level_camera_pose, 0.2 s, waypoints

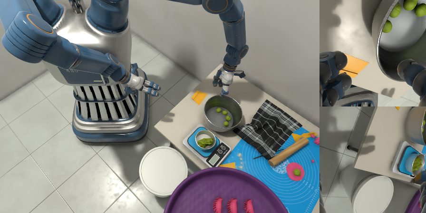R -75 816 534, 58 82 -1, 77 -55 -31, 115, tips 0 -72 116, 15 70 117, -15 70 117. L 302 895 604, -14 95 -29, 5 -28 -96, 55, tips 0 40 116, 15 -37 118, -15 -37 118. Camera 1022, 0 87 49, 100 0 0
R481704384558582499577445469115t500500500i500500500m500500500 L575724401486595471505472404055t500500500i500500500m500500500

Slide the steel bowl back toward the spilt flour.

L573717409496596473503473404092t500520500i500479500m500479500
